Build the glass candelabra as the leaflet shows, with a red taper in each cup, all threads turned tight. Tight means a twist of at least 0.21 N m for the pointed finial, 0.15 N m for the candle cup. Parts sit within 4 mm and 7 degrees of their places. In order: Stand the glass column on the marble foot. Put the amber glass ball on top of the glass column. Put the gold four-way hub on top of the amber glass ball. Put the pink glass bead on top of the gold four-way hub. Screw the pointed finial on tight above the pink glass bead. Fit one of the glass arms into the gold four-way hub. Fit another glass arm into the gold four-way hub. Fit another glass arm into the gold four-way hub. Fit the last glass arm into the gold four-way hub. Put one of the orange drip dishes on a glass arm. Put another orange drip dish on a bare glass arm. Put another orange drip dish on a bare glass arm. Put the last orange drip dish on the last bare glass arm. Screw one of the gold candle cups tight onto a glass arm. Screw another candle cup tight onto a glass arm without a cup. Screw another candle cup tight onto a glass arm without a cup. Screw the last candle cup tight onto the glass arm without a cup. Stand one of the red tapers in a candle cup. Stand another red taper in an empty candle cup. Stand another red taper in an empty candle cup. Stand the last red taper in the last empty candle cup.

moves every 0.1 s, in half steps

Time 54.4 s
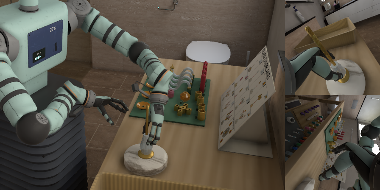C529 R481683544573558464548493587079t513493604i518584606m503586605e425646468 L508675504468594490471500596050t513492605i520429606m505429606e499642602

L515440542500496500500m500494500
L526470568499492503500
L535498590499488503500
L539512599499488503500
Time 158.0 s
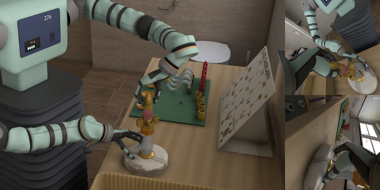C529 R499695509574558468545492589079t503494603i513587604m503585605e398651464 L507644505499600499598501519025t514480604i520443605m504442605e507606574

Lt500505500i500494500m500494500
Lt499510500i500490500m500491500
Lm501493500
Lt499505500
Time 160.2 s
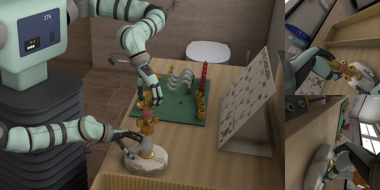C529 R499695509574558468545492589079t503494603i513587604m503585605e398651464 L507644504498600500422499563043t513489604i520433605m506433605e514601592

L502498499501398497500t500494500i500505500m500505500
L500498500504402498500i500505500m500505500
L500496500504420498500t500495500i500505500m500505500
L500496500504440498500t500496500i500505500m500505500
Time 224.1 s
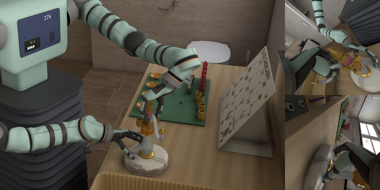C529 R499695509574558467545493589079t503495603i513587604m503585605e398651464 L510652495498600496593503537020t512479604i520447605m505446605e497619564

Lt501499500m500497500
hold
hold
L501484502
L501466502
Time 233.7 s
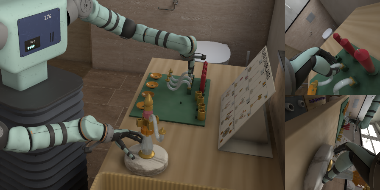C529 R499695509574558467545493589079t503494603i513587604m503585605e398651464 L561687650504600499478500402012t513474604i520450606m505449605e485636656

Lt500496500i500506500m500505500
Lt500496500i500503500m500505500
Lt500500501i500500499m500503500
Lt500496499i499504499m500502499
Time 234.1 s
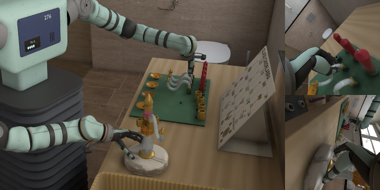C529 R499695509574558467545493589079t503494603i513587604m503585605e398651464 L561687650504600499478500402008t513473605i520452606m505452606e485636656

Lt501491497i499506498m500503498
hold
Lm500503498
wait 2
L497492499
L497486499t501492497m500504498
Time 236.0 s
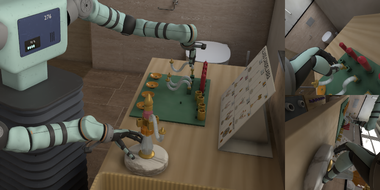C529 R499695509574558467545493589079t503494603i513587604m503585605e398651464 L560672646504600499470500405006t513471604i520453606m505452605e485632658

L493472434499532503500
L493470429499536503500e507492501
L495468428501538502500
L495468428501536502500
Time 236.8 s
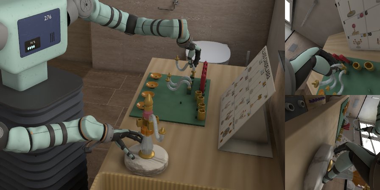C529 R499695509574558467545493589079t503494603i513587604m503585605e398651463 L557661615501600499425500434006t513471604i520453606m505452605e490630654

L487476426499538503500
L487476426499536503500
L487478426501536502500
L483482423500536500500
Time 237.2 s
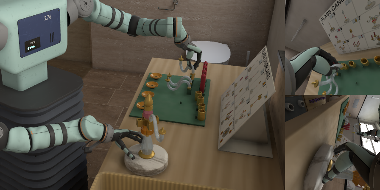C529 R499695509574558467545493589079t503494603i513587604m503585605e398651463 L555656599499600500409499458006t513471604i520453606m505452605e494631649

L483482423500536500500
L481484424501538502500
L479486423501538502500
L478486421500536500500
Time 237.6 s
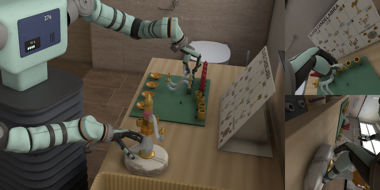C529 R499695509574558467545493589079t503494603i513587604m503585605e398651463 L551653582499600501401499485006t513471604i520453606m505452605e497632642

L478488421498536501500
L476488422500536500500
L474488423500536500500
L473488426501538502500
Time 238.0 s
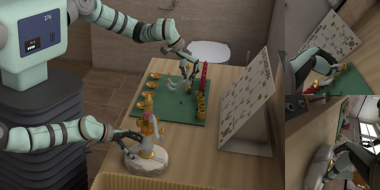C529 R499695509574558467545493589079t503494603i513587604m503585605e398651463 L545651565500600502401499513006t513471604i520453606m505452605e501633634

L473486426501538502500
L472486427500536500500
L471484430500536500500
L469482431500536500500e508506453
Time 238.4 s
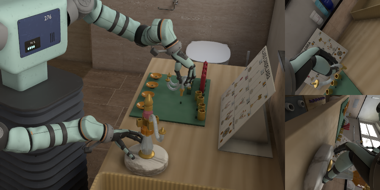C529 R499695509574558467545493589079t503494603i513587604m503585605e398651463 L539649549500600503408499540006t513471604i520453606m505452605e504633624

L467482431500536500500
L466482434500538500500
L466480434500538500500
L465478437500536500500
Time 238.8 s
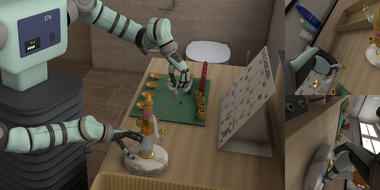C529 R499695509574558467545493589079t503494603i513587604m503585605e398651463 L532645534501600504424498564006t513471604i520453606m505452605e506632614

L464478438500536500500
L464478438500536500500
L462476439500536500500
L463476440500536500500
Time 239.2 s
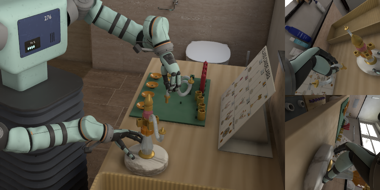C529 R499695509574558467545493589079t503494603i513587604m503585605e398651463 L524640520502600504444498583006t513471604i520453606m505452605e507630603

L465478441500536500500e496494448
L467482445500532500500
L474496457500526500500
L481510472500518500500
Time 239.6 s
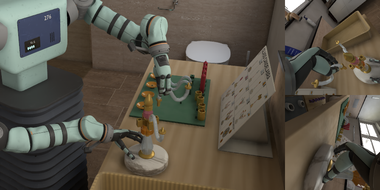C529 R499695509574558467545493589079t503494603i513587604m503585605e398651464 L517638508503600504466497594006t513471604i520453606m505452605e506628593

L491520487
L498524496499502498500
L500514500
hold
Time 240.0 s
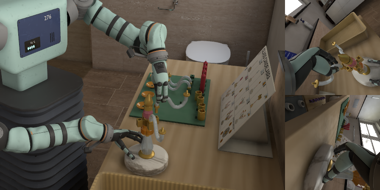C529 R499695509574558467545493589079t503494603i513587604m503585605e398651464 L516642507504600504469498595006t513471604i520453606m505452605e505631592

hold
hold
hold
L501500502
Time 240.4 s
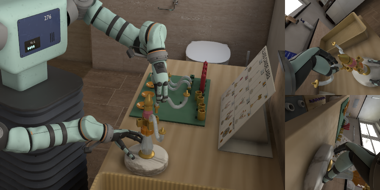C529 R499695509574558467545493589079t503494603i513587604m503585605e398651464 L516642507504600504469498595006t513471604i520453606m505452605e505631592

hold
hold
hold
hold
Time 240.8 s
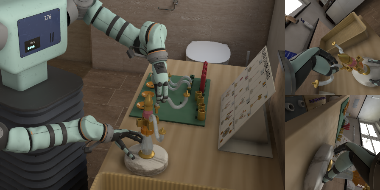C529 R499695509574558467545493589079t503494603i513587604m503585605e398651464 L516642507504600504469498595006t513471604i520453606m505452605e505631593

hold
hold
L499500503496500500500
L499504503491498500500
L499508503491496500500
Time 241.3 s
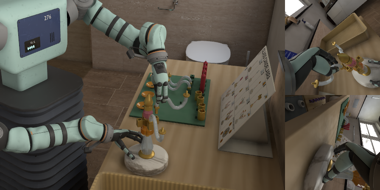C529 R499695509574558467545493589079t503494603i513587604m503585605e398651464 L516643507504600500469501595006t513471604i520453606m505452605e504633594

L499508503493498499500
L499506503
L500504500
L500506500
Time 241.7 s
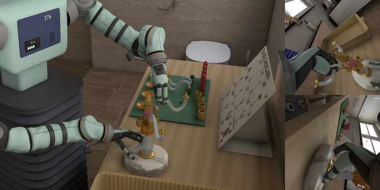C529 R499695509574558467545493589079t503494603i513587604m503585605e398651464 L516645507504600497468504595006t513471604i520453606m505452605e503635596

L500506500
L500504500
L500504500
L500506500
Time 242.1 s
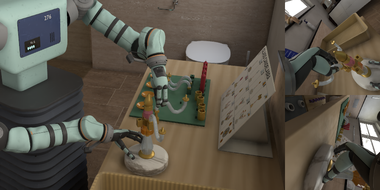C529 R499695509574558467545493589079t503494603i513587604m503585605e398651464 L516647507504600497468504595006t513471604i520453606m505452605e502636596

L500506500
L498508501
L498508501
L500508500t502490497i499507497m500506497
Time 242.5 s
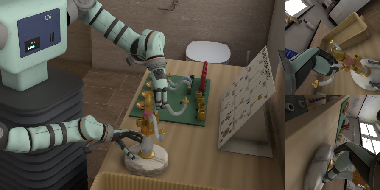C529 R499695509574558467545493589079t503494603i513587604m503585605e398651464 L516649507504600497468504595006t513471604i520453606m505452605e502637596

L500508500
L500508500
L500508500
L498506501
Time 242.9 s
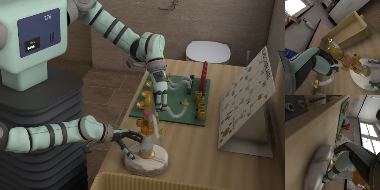C529 R499695509574558467545493589079t503494603i513587604m503585605e398651464 L516651507504600497468504595006t513471604i521454605m506452605e501638597

L498502501
hold
hold
L500498500
hold
hold
hold
L500498500
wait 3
Lt502492498i499504499m499504499
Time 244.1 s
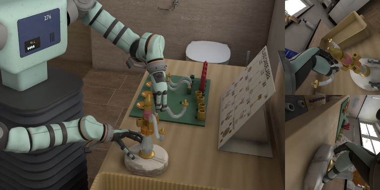C529 R499695509574558467545493589079t503494603i513587604m503585605e398651464 L516651507504600497468504595006t513471604i521454605m506452605e501638597

Lt500498500i500501500m500501500
Lt500501500i500499500m500499500
Lt500501500i500499500
Lt500502499i500498499m500498499
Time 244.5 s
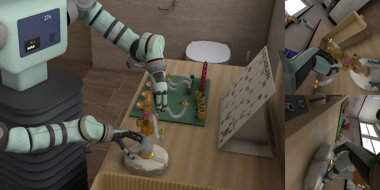C529 R499695509574558467545493589079t503494603i513587604m503585605e398651464 L516651507504600497468504595009t513473604i521452606m506451605e501638597

Lt500502500i500498500m500497500
Lt500506500i500491500m500492500
hold
Lt500503500i499493500
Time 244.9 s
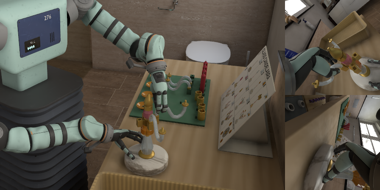C529 R499695509574558467545493589079t503494603i513587604m503585605e398651464 L516651507504600497468504595020t513478604i521445605m506444605e501638597

Lt500501500i499497500
hold
hold
L500496500
L500484500
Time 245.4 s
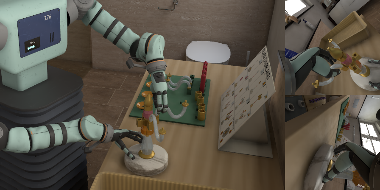C529 R499695509574558467545493589079t503494603i513587604m503585605e398651464 L516651507504600497468504595024t513479604i520442605m506442605e501638597

L501470502
L503454505
L507448514501502502500t500502500i500499500m500499500
L525472541501506502500
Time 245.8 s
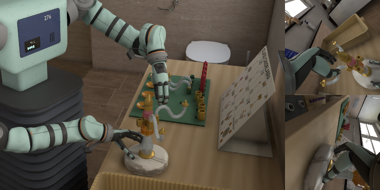C529 R499695509574558467545493589079t503494603i513587604m503585605e398651464 L517642509504600497468504595024t513479604i520442605m506442605e504633597

L543504570500510500500t500501500
L551522586500512500500e495518574
L552528588503512501500e490518573
L552526588502510499500e489510571
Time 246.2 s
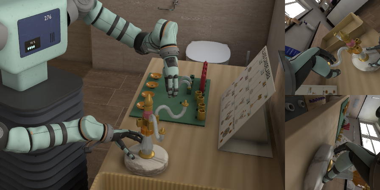C529 R499695509574558467545493589079t503494603i513587604m503585605e398651463 L527646526503600497477503597026t513480604i520441605m506442605e504636612

L550524589502510499500e486506570
L548522590503512501500e486502565
L546520591503512501500e486498561
L543516593502510499500e484496557
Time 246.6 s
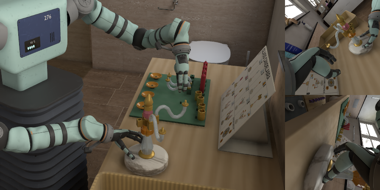C529 R499695509574558467545493589079t503494603i513587604m503585605e398651464 L538651546503600498485503599026t513480604i520441605m506442605e501636627

L541512594502510499500e485494555
L538510595503512501500e487492549
L536510596503512501500
L534508597502510499500
